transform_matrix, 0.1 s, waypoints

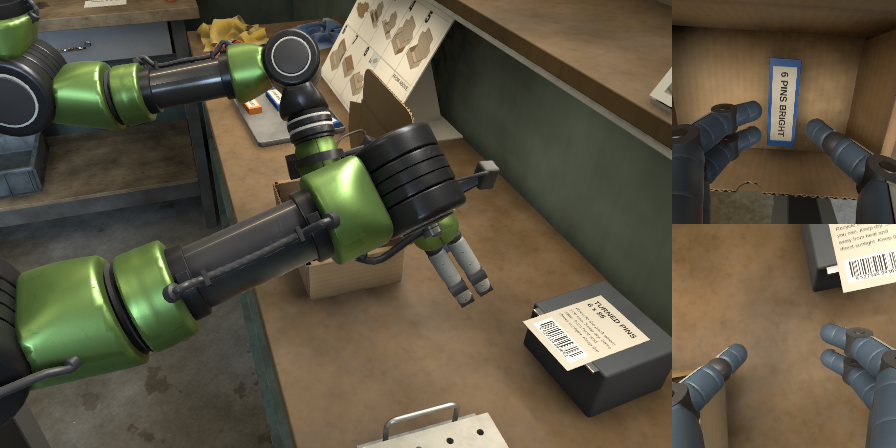R 524 -98 122, 50 6 -86, 0 -100 -8, 60, tips 0 -39 145, 12 37 146, -12 38 146. L 427 98 61, 14 3 -99, -3 -100 -4, 35, tips 0 27 145, 12 -26 146, -12 -26 147. Base. Camera 247 -534 554, 23 77 -60, 96 -29 0
right matrix: 0.866 -0.004 0.500 0.524 -0.041 -0.997 0.063 -0.098 0.498 -0.075 -0.864 0.122; gripper: 0.060; thumb: 0.000 -0.039 0.145; index: 0.012 0.037 0.146; middle: -0.012 0.038 0.146
left matrix: 0.990 -0.032 0.139 0.427 -0.037 -0.999 0.030 0.098 0.138 -0.035 -0.990 0.061; gripper: 0.035; thumb: 0.000 0.027 0.145; index: 0.012 -0.026 0.146; middle: -0.012 -0.026 0.147
base: 0.000 0.000 0.000

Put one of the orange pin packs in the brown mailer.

right matrix: 0.866 -0.007 0.500 0.524 -0.042 -0.997 0.059 -0.098 0.499 -0.073 -0.864 0.122; index: 0.012 0.038 0.146
left matrix: 0.990 -0.036 0.137 0.421 -0.040 -0.999 0.031 0.104 0.136 -0.036 -0.990 0.101; thumb: 0.000 0.026 0.145
